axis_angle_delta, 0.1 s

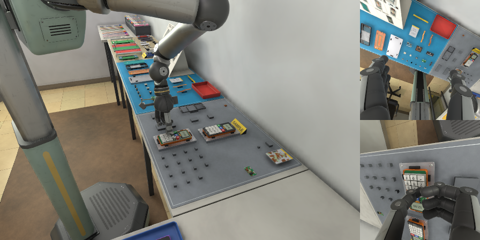R 294 -314 45, -11 -32 -94, 32 88 -34, 0, tips 0 0 145, 23 11 108, 0 11 108, -23 11 108. L 595 52 430, 0 0 -100, 0 -100 0, 126, tips 0 76 145, 23 -74 147, 0 -74 147, -23 -74 147. Base. Camera -113 -866 557, 54 63 -56, 76 -65 0

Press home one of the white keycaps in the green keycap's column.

right position: 0.0 0.1 -1.6; rotation: 0.98 -0.20 -0.10 0.3; thumb: 0.0 0.0 0.1; index: 0.0 0.0 0.0; middle: 0.0 0.0 0.0; ring: 0.0 0.0 0.0
left position: 0.0 0.1 -0.1; rotation: 0.53 0.84 0.04 0.1
base: 0.0 0.0 0.0
